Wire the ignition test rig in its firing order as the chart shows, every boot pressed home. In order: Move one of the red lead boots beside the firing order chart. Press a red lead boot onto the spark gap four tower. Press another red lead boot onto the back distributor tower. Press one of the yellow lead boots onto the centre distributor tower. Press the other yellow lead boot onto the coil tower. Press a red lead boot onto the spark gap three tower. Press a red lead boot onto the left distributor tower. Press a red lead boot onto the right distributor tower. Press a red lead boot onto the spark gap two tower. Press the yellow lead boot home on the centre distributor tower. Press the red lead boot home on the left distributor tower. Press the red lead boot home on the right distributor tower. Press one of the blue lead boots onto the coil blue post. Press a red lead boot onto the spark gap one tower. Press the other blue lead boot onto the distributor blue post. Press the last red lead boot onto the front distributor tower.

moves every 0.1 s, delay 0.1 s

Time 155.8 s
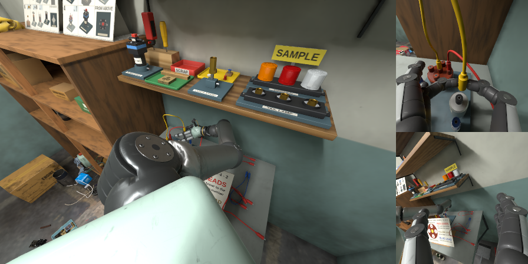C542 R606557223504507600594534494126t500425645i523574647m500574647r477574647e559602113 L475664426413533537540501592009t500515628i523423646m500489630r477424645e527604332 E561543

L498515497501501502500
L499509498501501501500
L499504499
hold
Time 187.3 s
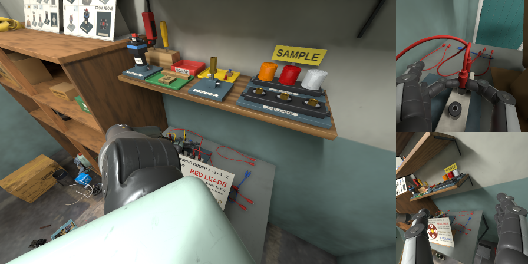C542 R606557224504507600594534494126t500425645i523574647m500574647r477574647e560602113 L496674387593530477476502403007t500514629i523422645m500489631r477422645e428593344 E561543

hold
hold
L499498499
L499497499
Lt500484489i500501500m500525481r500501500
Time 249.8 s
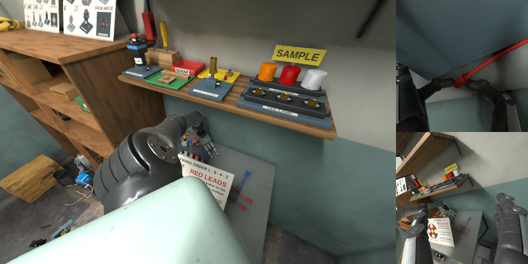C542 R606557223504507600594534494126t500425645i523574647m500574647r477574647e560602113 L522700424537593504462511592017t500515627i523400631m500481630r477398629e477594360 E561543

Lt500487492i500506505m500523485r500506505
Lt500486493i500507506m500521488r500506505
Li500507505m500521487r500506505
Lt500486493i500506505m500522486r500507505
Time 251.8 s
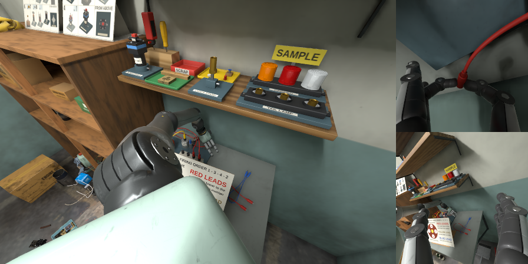C542 R606557223504507600594534494126t500425645i523574647m500574647r477574647e559602113 L522694423537593503463512592009t500512627i523413641m500485631r477423646e468591361 E561543

hold
L503495498500497499500
L507490497499493497500
L512482496498488495500
L518476493497483492500
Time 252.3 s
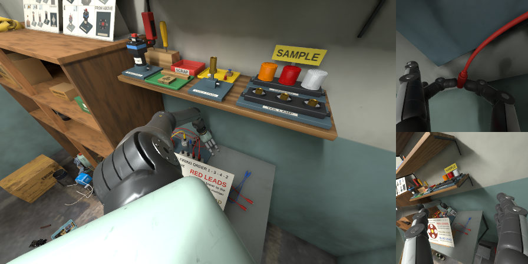C542 R606557223504507600594534494126t500425645i523574647m500574647r477574647e559602113 L524691423539592505456514589009t500512627i523413641m500485631r477423646e462590361 E561543

L522473491496480489500
L525473489496479487500t500494497i500498499m500513492r500499499
L525474488496479485500m500512493
L522475487495481483500m500513492e473503489
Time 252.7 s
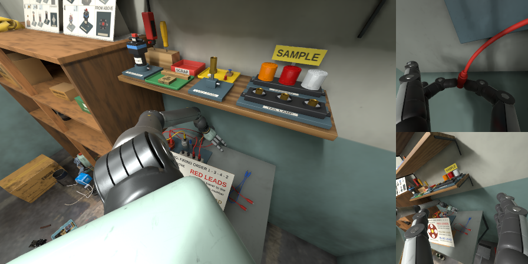C542 R606557223504507600594534494126t500425645i523574647m500574647r477574647e560602113 L535680420551585513436527572009t500512627i523412641m500485631r477423646e450588358 E561543

L515472488493485482500t500492496m500516491
L508468490491487481500t500490494m500518488
L500464493489491480500t500489493m500521486
L492464494487494480500t500487492m500523484
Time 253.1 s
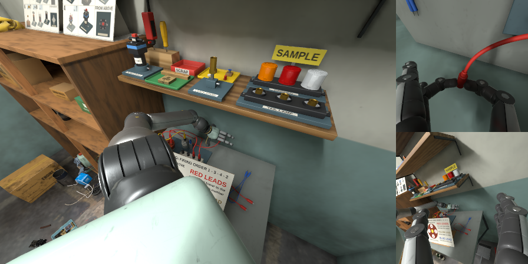C542 R606557223504507600594534494126t500425645i523574647m500574647r477574647e560602113 L541667415568571518432552552009t500512627i523411640m500485631r477422645e438586354 E561543

L485465493485497481500t500486491m500525482
L479468490483499483500
L473470487480499485500t500485491m500526482
L468473483479499487500
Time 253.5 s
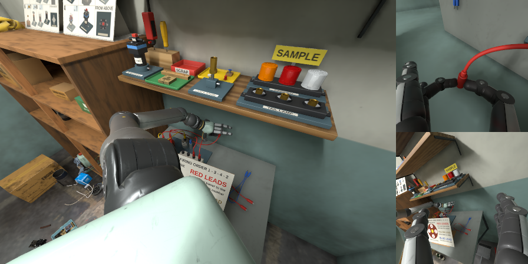C542 R606557223504507600594534494126t500425645i523574647m500574647r477574647e560602113 L534652412584554506448578533008t500512627i523411640m500485631r477422645e429584349 E561543

L466474480478498489500
L466476480477497491500
L467478484477495493500
L469482488477493494500
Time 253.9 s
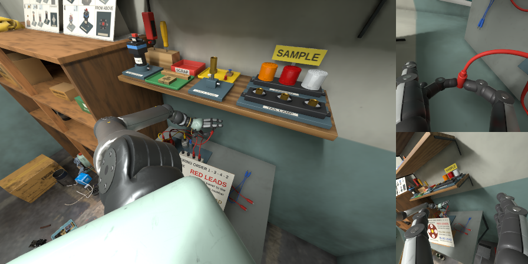C542 R606557223504507600594534494126t500425645i523574647m500574647r477574647e560602113 L520641404591541495460591503008t500511628i523411640m500485631r477422645e420585341 E561543

L473486491476492494500
L476488493475491494500
L479491495476491494500
L481495496477491495500t500488492i500501500m500522485r500501501
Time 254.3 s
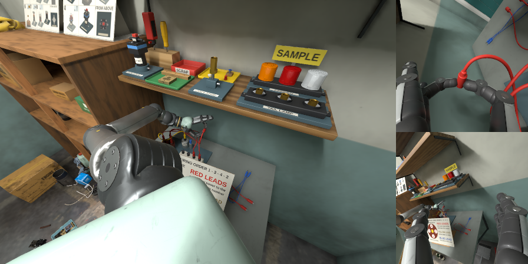C542 R606557224504507600594534494126t500425645i523574647m500574647r477574647e560602113 L509635401595531495469589466008t500511628i523411640m500485631r477422645e415590333 E561543

L482499495477490496500t500492495i500502501m500517490r500504502
L480502493476490497500t500494497i500503502m500513493r500503501
L478506491476491498500i500505503r500501500
L477509489476492499500i500503502m500513492
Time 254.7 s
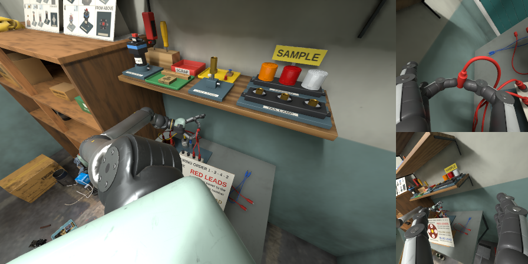C542 R606557224504507600594534494126t500425645i523574647m500574647r477574647e560602113 L501635399597524499481572433008t500512628i523413641m500485631r477425646e414595326 E561543

L476515488476492500500i500500499r500498499
L476520487476493500500i500499499
L478524487476494501500
L481528488476494502500i500504502r500499500
